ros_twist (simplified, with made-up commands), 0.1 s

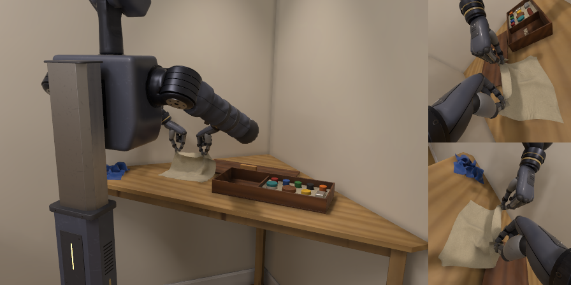R 601 -56 103, 0 0 -100, 25 97 0, 0, tips 15 40 123, 17 55 124, 7 45 63, -10 43 56, -22 42 51. L 607 83 103, 0 0 -100, -35 94 0, 0, tips 15 -40 123, 17 -54 124, 6 -45 63, -10 -43 56, -22 -42 51. Base. Camera -895 -743 550, 89 38 -24, 40 -92 1

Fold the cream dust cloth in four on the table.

right_twist: {linear: {x: -0.056, y: -0.007, z: -0.008}, angular: {x: 0.00, y: 0.00, z: 0.00}}
right_gripper: {position: 0.000}
right_thumb: {thumb_x: 0.000, thumb_y: 0.000, thumb_z: 0.000}
right_index: {index_x: 0.000, index_y: 0.000, index_z: 0.000}
right_middle: {middle_x: 0.000, middle_y: 0.000, middle_z: 0.000}
right_ring: {ring_x: 0.000, ring_y: 0.000, ring_z: 0.000}
right_little: {little_x: 0.000, little_y: 0.000, little_z: 0.000}
left_twist: {linear: {x: -0.058, y: 0.008, z: -0.013}, angular: {x: 0.00, y: 0.00, z: 0.00}}
left_gripper: {position: 0.000}
left_thumb: {thumb_x: 0.000, thumb_y: 0.000, thumb_z: 0.000}
left_index: {index_x: 0.000, index_y: 0.000, index_z: 0.000}
left_middle: {middle_x: 0.000, middle_y: 0.000, middle_z: 0.000}
left_ring: {ring_x: 0.000, ring_y: 0.000, ring_z: 0.000}
left_little: {little_x: 0.000, little_y: 0.000, little_z: 0.000}
cmd_vel: {linear: {x: 0.000, y: 0.000}, angular: {z: 0.00}}
